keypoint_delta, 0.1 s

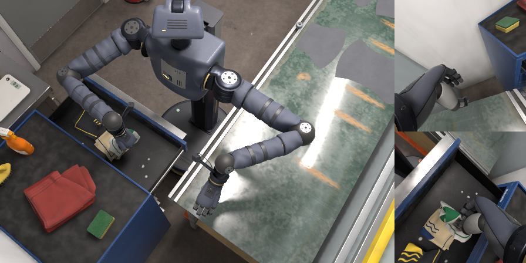R -344 1408 557, -44 84 31, 69 54 -48, 0, tips 15 46 122, 18 61 125, 4 58 125, -13 53 122, -28 55 109. L -5 1329 259, -12 99 -4, 45 9 89, 41, tips 15 -19 124, 21 -74 126, 4 -75 125, -13 -75 122, -27 -77 109. Base. Camera 1581, -1 92 38, 100 2 0

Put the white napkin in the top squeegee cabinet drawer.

R514513490500500500500500500t504525486i501480492m501491496r500501500l500500500 L500500500502500504498500496t500500500i500500500m500500500r500500500l500500500 B500500500
